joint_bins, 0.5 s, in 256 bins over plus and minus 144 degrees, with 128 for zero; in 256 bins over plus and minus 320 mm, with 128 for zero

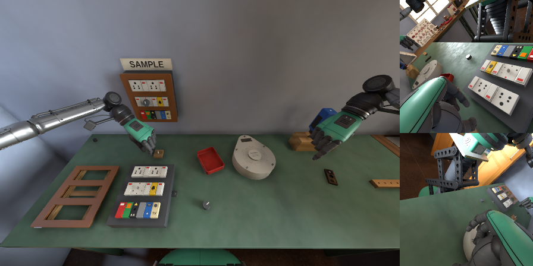R joints 69 70 -59 76 114 -109 -110, 415 -420 174, -2 -2 -100, -51 86 -1, 43, tips 15 7 125, 15 87 125, 7 44 74, -10 40 66, -22 39 59. L joints 83 51 -88 76 124 -84 -97, 477 221 101, -4 -4 -100, 46 89 -6, 11, tips 15 -28 124, 15 -65 126, 6 -43 74, -10 -40 66, -21 -39 60. Torso joints 261. Base. Head 0 38. Camera 132 0 538, 72 0 -69, 0 -100 0

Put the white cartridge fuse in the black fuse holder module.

128 128 128 128 128 128 128 115 128 128 128 128 128 128 128 128 128 128 128 128 128 128 128 127 128 126 129 125 146 148 30 128 128 128 128 128 128 128 128 128 128 128 128 128 128 128 128 128 128 128 128 128
